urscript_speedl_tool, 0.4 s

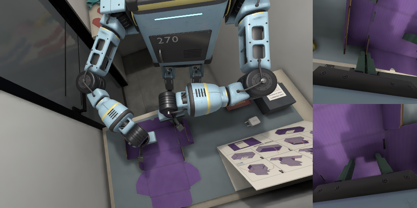R -188 771 107, 0 100 -1, -98 0 -21, 58. L -54 715 209, 0 100 -2, -97 0 -23, 3. Base. Camera 798, -18 91 38, 98 19 0

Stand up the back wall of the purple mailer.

speedl(in_tool([0.000, 0.000, 0.000, 0.00, 0.00, 0.00]), a=5) # right
rq_move(121) # right
speedl(in_tool([0.080, 0.000, 0.036, -0.01, -0.43, 0.01]), a=5) # left
rq_move(214) # left
set_base([0.000, 0.000, 0.000])
